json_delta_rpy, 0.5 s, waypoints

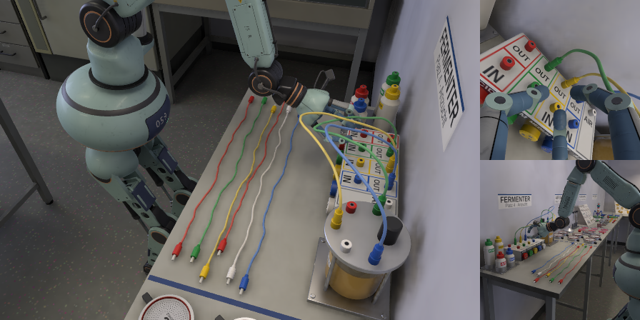R 631 -31 147, 90 0 -43, 15 -94 30, 31, tips 0 -24 146, 20 12 146, -20 11 146. Base. Camera 602 -827 756, -23 69 -69, 95 31 -1

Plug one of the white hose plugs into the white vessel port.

{"arm": {"position": {"x": -97.7, "y": -96.3, "z": 6.8}, "rotation": {"roll": -24.8, "pitch": 23.4, "yaw": 4.0}, "grip": 0.22, "thumb": {"thumb_x": 0.0, "thumb_y": -0.1, "thumb_z": 0.0}, "index": {"index_x": -0.2, "index_y": -0.1, "index_z": 0.1}, "middle": {"middle_x": 0.3, "middle_y": 0.1, "middle_z": 0.1}}, "base": {"forward": 0.0, "left": -0.1, "turn_left": 0.0}}
